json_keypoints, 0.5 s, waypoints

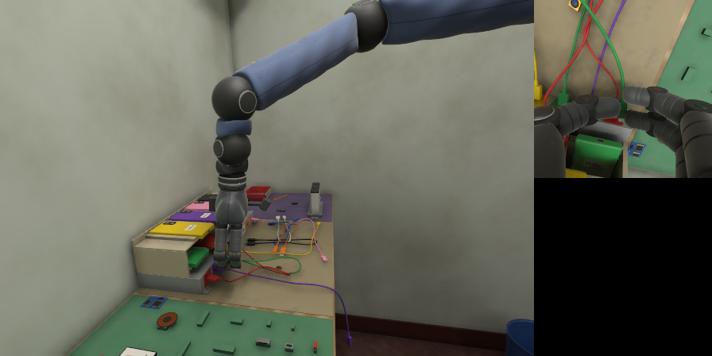R 853 70 877, 9 3 -100, -48 88 -1, 2, tips 0 -14 159, 15 8 161, -15 13 160. Base. Camera 495 499 1200, 49 -84 -23, -87 -49 -5
{"arm": {"points": [842.1, 66.0, 996.1, 858.4, 60.2, 876.8, 847.6, 79.8, 876.5], "thumb": [0.0, -14.2, 158.6], "index": [15.2, 8.5, 161.2], "middle": [-15.2, 12.8, 160.4]}, "base": [0.0, 0.0, 0.000]}

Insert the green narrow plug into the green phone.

{"arm": {"points": [873.9, 62.1, 991.2, 887.6, 55.6, 871.8, 881.7, 74.7, 871.7], "thumb": [0.0, 4.4, 146.3], "index": [15.2, -8.6, 149.9], "middle": [-15.2, -3.3, 150.9]}}
